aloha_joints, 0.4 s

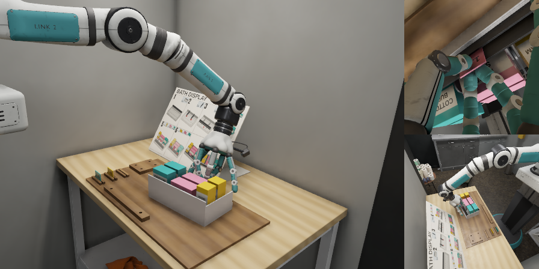R joints 15 81 45 -9 80 169, 625 -193 76, -47 -3 -88, -89 2 46, 9, tips 0 -13 147, 92 -30 144, 8 9 147, -9 9 147, -92 -30 144. Torso joints 885. Base. Camera -63 -767 518, 72 62 -32, 67 -74 4
[0.268, 1.419, 0.784, -0.150, 1.401, 2.950, 0.06, 0.000, -0.013, 0.147, 0.092, -0.030, 0.144, 0.008, 0.009, 0.147, -0.009, 0.009, 0.147, -0.092, -0.030, 0.144, 0.885, 0.000, 0.000, 0.000]

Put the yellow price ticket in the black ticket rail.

[0.277, 1.349, 0.873, -0.131, 1.326, 2.920, 0.05, 0.000, -0.012, 0.147, 0.111, -0.036, 0.131, 0.007, 0.010, 0.147, -0.008, 0.009, 0.147, -0.110, -0.036, 0.131, 0.885, 0.000, 0.000, 0.000]
